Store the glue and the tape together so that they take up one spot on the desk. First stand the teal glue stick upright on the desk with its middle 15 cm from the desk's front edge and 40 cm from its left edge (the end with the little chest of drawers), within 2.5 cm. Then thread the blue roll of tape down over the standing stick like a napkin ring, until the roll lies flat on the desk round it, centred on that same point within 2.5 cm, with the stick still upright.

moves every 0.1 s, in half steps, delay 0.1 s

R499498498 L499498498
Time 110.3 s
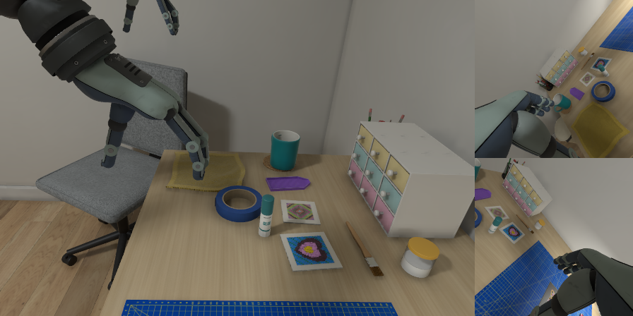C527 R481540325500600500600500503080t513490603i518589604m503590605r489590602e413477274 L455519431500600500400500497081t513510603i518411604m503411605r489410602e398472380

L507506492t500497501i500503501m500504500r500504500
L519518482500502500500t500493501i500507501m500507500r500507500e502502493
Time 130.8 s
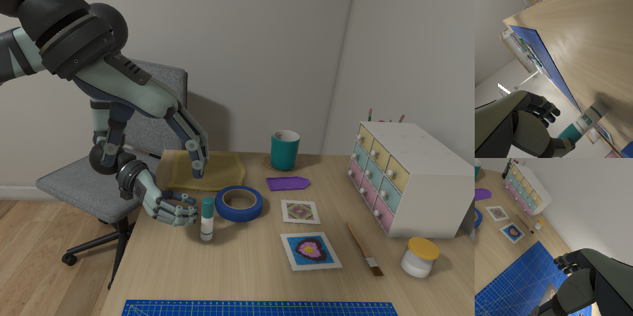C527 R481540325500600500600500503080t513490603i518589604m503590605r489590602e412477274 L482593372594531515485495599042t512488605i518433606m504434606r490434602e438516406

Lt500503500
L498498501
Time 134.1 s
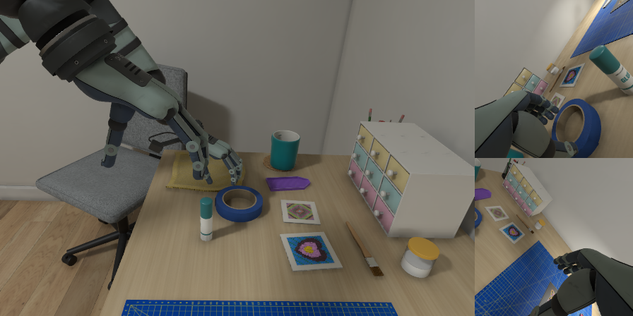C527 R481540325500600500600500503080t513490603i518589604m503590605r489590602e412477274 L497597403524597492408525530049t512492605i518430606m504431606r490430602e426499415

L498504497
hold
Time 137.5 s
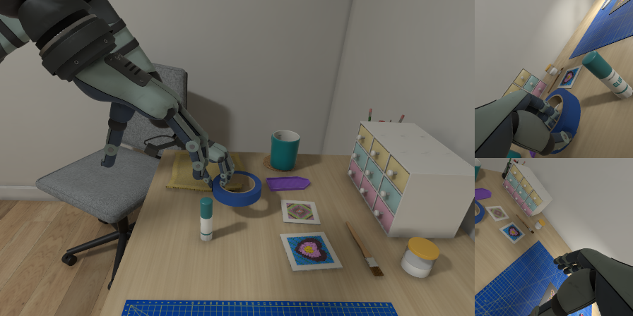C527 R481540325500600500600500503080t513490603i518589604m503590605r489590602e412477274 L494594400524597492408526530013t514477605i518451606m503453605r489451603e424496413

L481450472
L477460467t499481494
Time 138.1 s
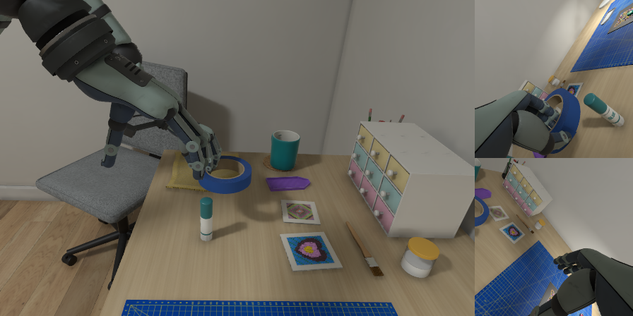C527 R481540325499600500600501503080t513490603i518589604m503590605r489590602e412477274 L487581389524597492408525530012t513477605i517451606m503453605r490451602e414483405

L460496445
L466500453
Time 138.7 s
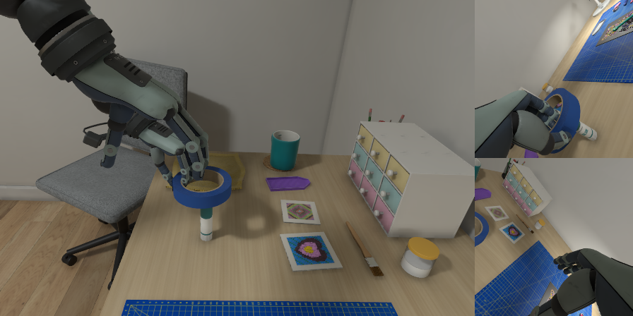C527 R481540325500600500600500503080t513490603i518589604m503590605r489590602e413477274 L477580376524597492408525530012t513477605i517451606m503453605r490451602e411478395

hold
hold
L494518499
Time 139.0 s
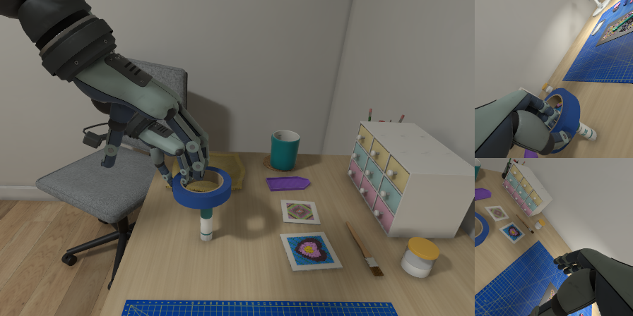C527 R481540325499600500600501503080t513490603i518589604m503590605r489590602e413477274 L477580376524597492408525530012t513477605i517451606m503453605r490451602e411478395

L493540498t498482494m501502499
L495556497
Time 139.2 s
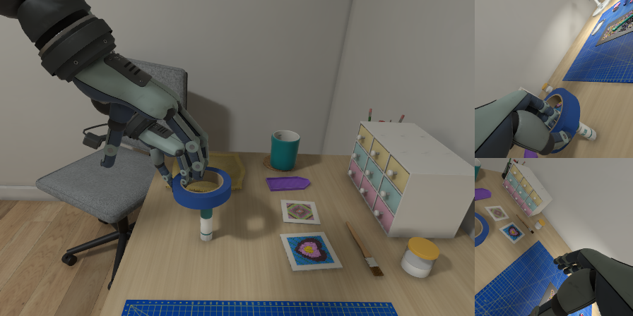C527 R481540325500600500600500503080t513490603i518589604m503590605r489590602e413477274 L477582376524597492408525530012t513477605i517451606m503453605r490451602e413479396

L497564500
L497568500
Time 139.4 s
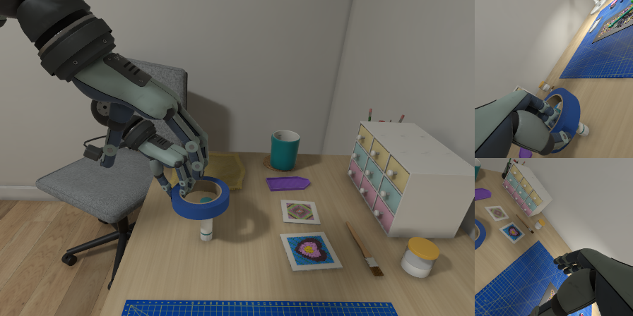C527 R481540325500600500600500503080t513490603i518589604m503590605r489590602e413477274 L476590376524597492408525530012t512477605i517451605m504453605r490451602e421486398

L497566500
L497560500
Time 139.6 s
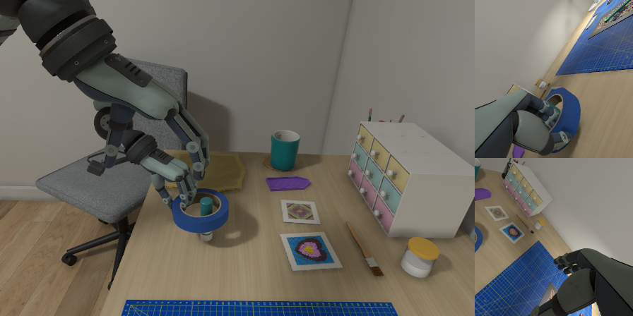C527 R481540325500600500600500503080t513490603i518589604m503590605r489590602e413477274 L476598376524597492408525530012t512477605i517451605m504453605r490451602e426493399

L497550500
L499536498
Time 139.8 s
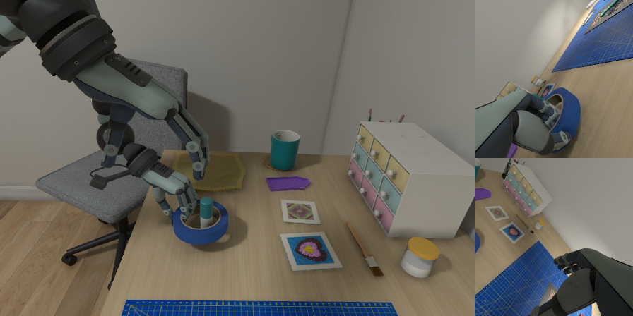C527 R481540325500600500600500503080t513490603i518589604m503590605r489590602e412477274 L476603376524597492408525530012t512477605i517451605m504453605r490451602e429496400

L499522498
hold
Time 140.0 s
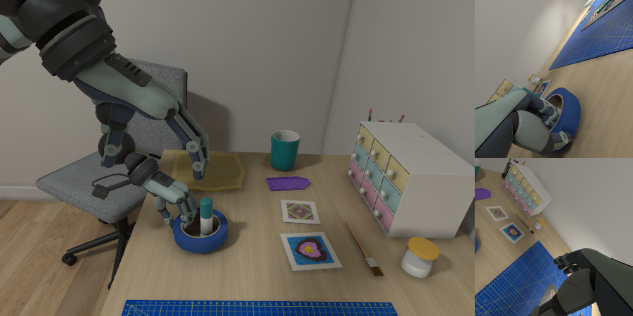C527 R481540325500600500600500503080t513490603i518589604m503590605r489590602e412477274 L476608376524597492408525530012t512477605i517451605m504453605r490451602e432501401

hold
L497502500
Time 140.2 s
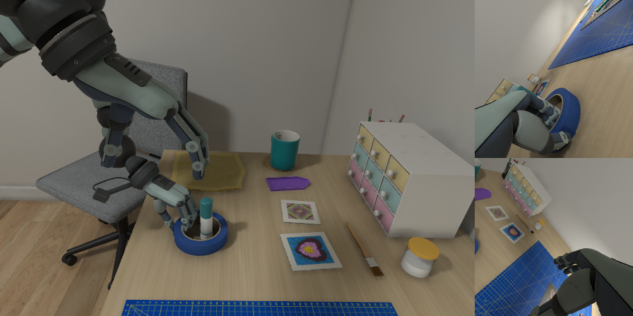C527 R481540325500600500600500503080t513490603i518589604m503590605r489590602e412477274 L476608376524597492408526530012t512477605i517451605m504453605r490450603e432501401

hold
Lt499486496i500509497m500502499r500504498
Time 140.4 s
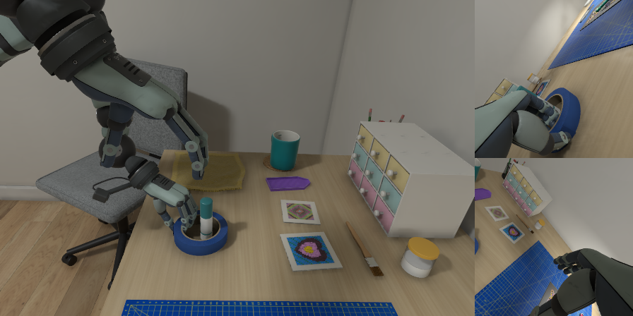C527 R481540325500600500600500503080t513490603i518589604m503590605r489590602e412477274 L476608376524597492408526530013t512477605i517450606m504452605r489450602e432501401

L497500500t500495499i500503499m500501500r500501499
Lt500501500i500499500m500499500r500499500
L497498500
Lt500501500m500499500r500499500
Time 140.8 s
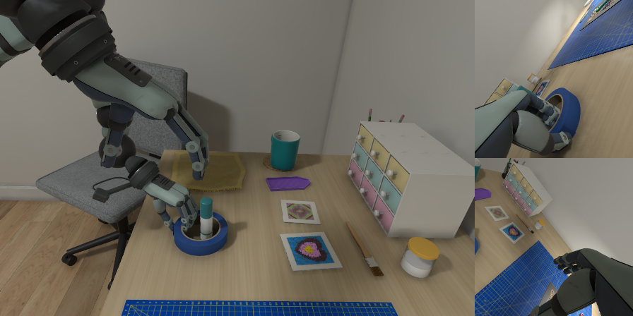C527 R481540325500600500600500503080t513490603i518589604m503590605r489590602e413477274 L476608376524597492408525530015t512478605i517449606m504452606r489449603e432501401

Lt500501500i500499500m500499500r500499500
L499496498t500503500i500497500m500497500r500497500
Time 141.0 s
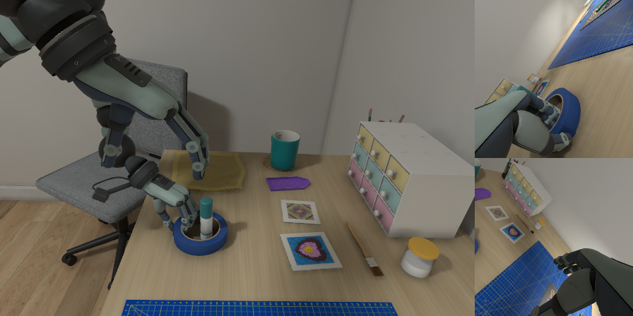C527 R481540325499600500600501503080t513490603i518589604m503590605r489590602e413477274 L476608376524597492408525530016t512479605i517449606m504451606r489448603e432501401

L497490500t500506500i500491500m500492500r500492500
L494484499t500504500i500493500m500491500r500493500
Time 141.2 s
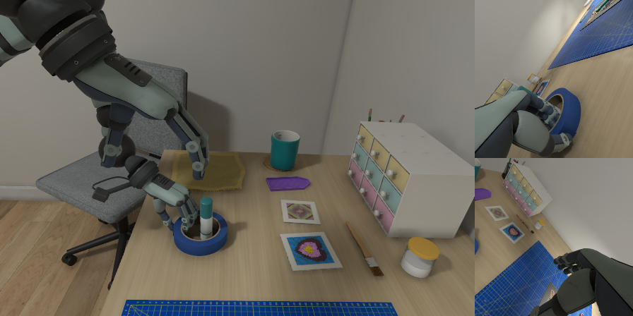C527 R481540325499600500600501503080t513490603i518589604m503590605r489590602e412477274 L476607376524597492408525530021t512481605i517446606m504448606r489446603e432500401

L493474501t500501500i501495500
L491464502t500498500i501499500
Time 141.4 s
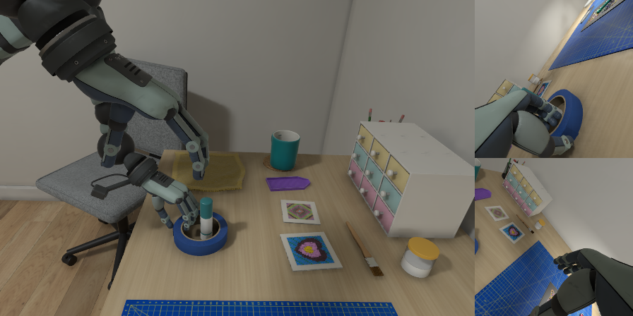C527 R481540325500600500600501503080t513490603i518589604m503590605r489590602e412477274 L476606376524597492408525530028t512483605i517442606m504444606r489442603e431499401

L491456507t500497500
L487452516t500497500
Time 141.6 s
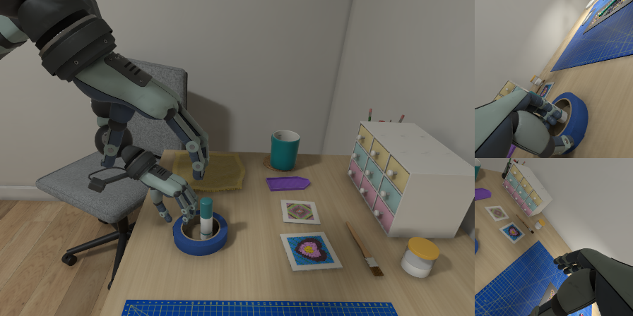C527 R481540325500600500600500503080t513490603i518589604m503590605r489590602e412477274 L475600377524597492408525530027t512481605i518441606m504442606r489441603e427494401

L487452526r500501499
L487456536
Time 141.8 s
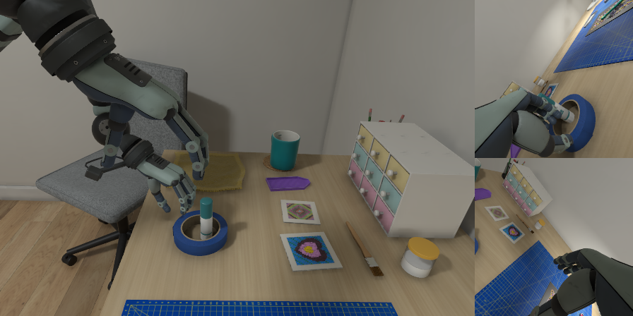C527 R481540325500600500600501503080t513490603i518589604m503590605r489590602e412477274 L474596379524597492408525530026t513480605i518441606m504441606r489441603e424491402

L486454544
L486454547
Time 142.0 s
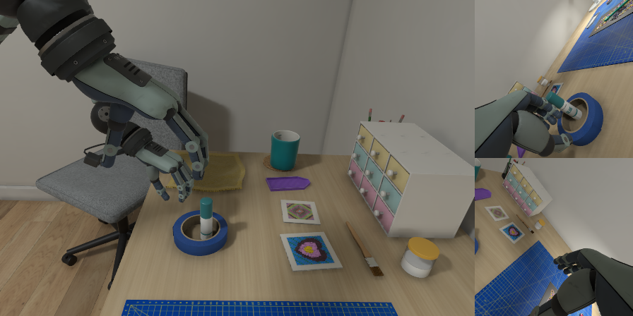C527 R481540325499600500600501503080t513490603i518589604m503590605r489590602e413477274 L472590385524597492408526530026t513480605i518441606m504441606r489442602e417485407

L488462537
L491474525
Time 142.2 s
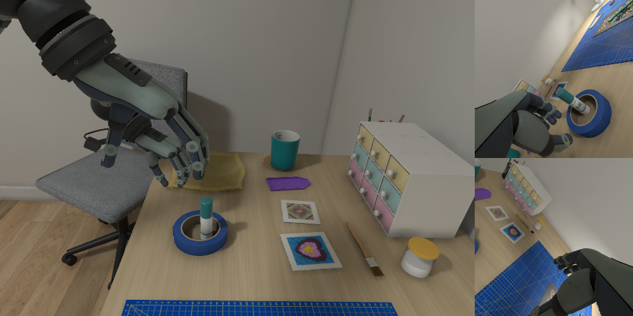C527 R481540325500600500600500503080t513490603i518589604m503590605r489590602e413477274 L471586389524597492408526530026t513480605i518441606m504441606r489442602e412483410

L496486514
hold
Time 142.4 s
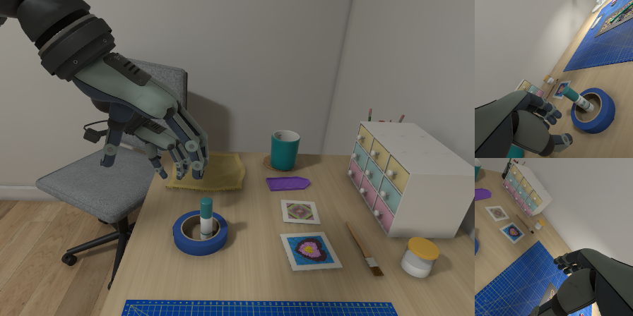C527 R481540325500600500600500503080t513490603i518589604m503590605r489590602e413477274 L470584391524597492408526530026t513480605i518441606m504441606r489442602e410482411

hold
hold
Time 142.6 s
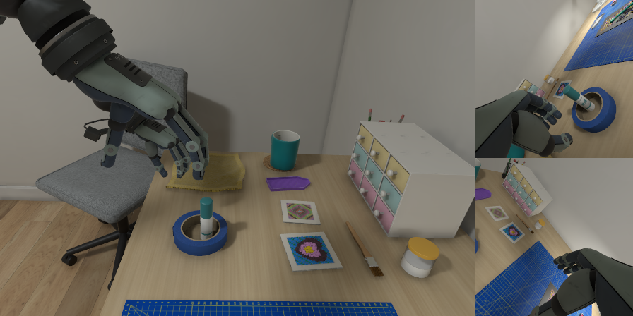C527 R481540325499600500600501503080t513490603i518589604m503590605r489590602e413477274 L471584391524597492408526530026t513480605i518441606m504441606r489442602e410482411

hold
hold
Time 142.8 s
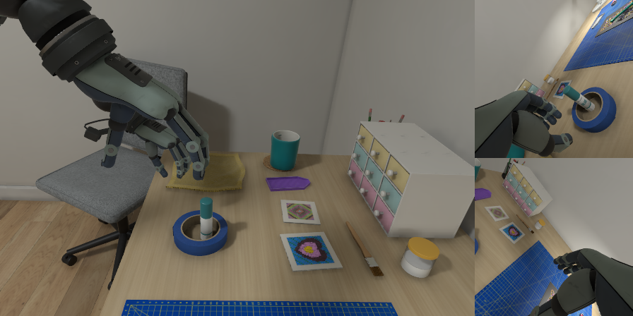C527 R481540325499600500600501503080t513490603i518589604m503590605r489590602e413477274 L471584391524597492408526530026t513480605i518441606m504441606r489442602e410482411

hold
hold
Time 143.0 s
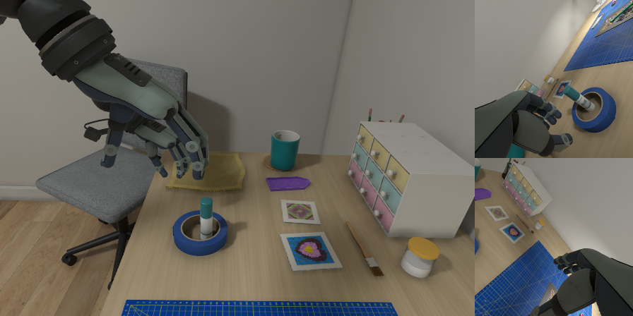C527 R481540325500600500600500503080t513490603i518589604m503590605r489590602e413477274 L471584391524597492408526530026t513480605i518441606m504441606r489442602e410482411

hold
hold
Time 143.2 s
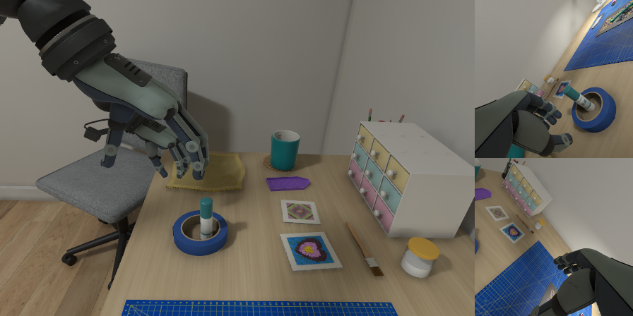C527 R481540325500600500600500503080t513490603i518589604m503590605r489590602e413477274 L471584391524597492408525530026t513480605i518441606m504441606r489442602e410482411

done
